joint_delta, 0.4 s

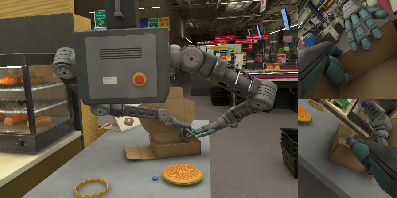R joints 1 64 -27 88 120 -69 -106, 362 -351 858, -1 28 -96, -4 96 28, 29, tips 55 104 74, 27 143 97, 4 153 102, -17 145 98. L joints 46 -5 -84 61 57 -26 -13, 447 -265 851, 7 -24 -97, -26 93 -25, 17, tips 15 -37 120, 21 -68 125, 4 -69 125, -12 -70 122. Torso joints 455. Base. Camera -947 -169 1344, 98 9 -17, 8 -100 -4

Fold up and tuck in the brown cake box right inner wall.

R496503501503502502500501t501500500i500501499m500500500r499500500 L502480495467515494488484t503481493i499517495m500510497r500505499 B500500500
